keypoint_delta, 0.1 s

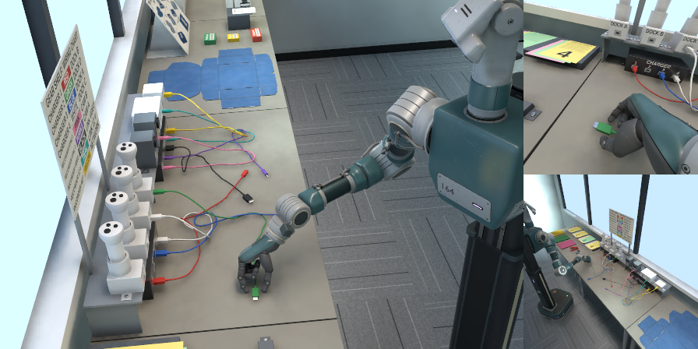R -75 1153 1157, 0 89 -45, -100 0 1, 17, tips 15 24 125, 15 69 126, 6 43 74, -10 40 66, -21 39 60. Base. Camera 1168, -3 57 82, 100 5 0

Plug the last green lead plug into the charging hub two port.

R500502500496501501505501501t500500500i500500500m500500499r499500500l500501500 B500500500
